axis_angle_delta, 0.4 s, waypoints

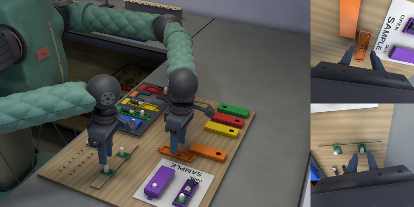R 628 -480 896, 0 0 -100, 3 -100 0, 28. L 796 -321 874, 0 0 -100, -12 -99 0, 50. Camera 1012 -1268 1579, -26 82 -50, 95 32 4

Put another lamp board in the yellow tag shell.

right position: 0.1 0.0 -3.6; rotation: -0.32 0.05 0.95 0.1
left position: 0.0 0.0 -2.9; rotation: -0.21 -0.08 0.97 0.1
